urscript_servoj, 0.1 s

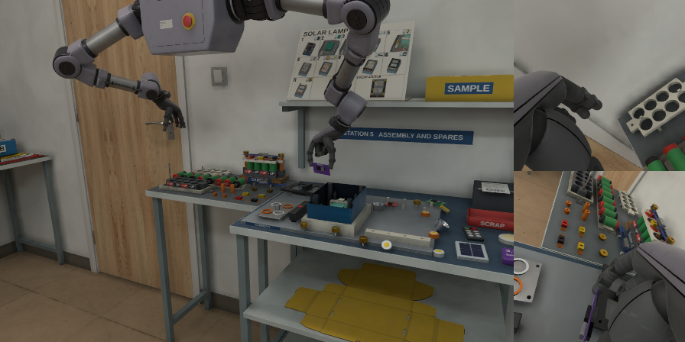R joints -57 75 121 90 -28 -64, 173 -372 160, -9 0 -100, 36 93 -3, 42, tips 16 7 124, 24 84 126, 5 45 65, -12 42 58, -28 39 53. L joints -53 51 136 0 -46 51, 275 360 248, 0 0 -100, -100 0 0, 96, tips 15 12 123, 26 -105 124, 5 -106 125, -16 -106 122, -40 -102 103. Torso joints 639. Base. Camera -1052 -816 451, 85 48 -23, 49 -87 -3
servoj([-0.9963, 1.3010, 2.1195, 1.5635, -0.4809, -1.1205]) # right
rq_move(143) # right
set_thumb([0.016, 0.007, 0.124]) # right
set_index([0.024, 0.084, 0.126]) # right
set_middle([0.005, 0.045, 0.065]) # right
set_ring([-0.012, 0.042, 0.058]) # right
set_little([-0.028, 0.039, 0.053]) # right
servoj([-0.9186, 0.8988, 2.3686, 0.0072, -0.8017, 0.8939]) # left
rq_move(0) # left
set_thumb([0.015, 0.012, 0.123]) # left
set_index([0.026, -0.105, 0.124]) # left
set_middle([0.005, -0.106, 0.125]) # left
set_ring([-0.016, -0.106, 0.122]) # left
set_little([-0.040, -0.102, 0.103]) # left
set_torso([0.639])
set_base([0.000, 0.000, 0.0000])

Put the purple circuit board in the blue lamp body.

servoj([-0.9119, 1.2727, 2.0703, 1.6461, -0.6915, -1.3127]) # right
rq_move(183) # right
set_thumb([0.017, 0.013, 0.124]) # right
set_index([0.023, 0.078, 0.125]) # right
set_little([-0.027, 0.039, 0.052]) # right
servoj([-0.9192, 0.8995, 2.3687, 0.0063, -0.8016, 0.8951]) # left
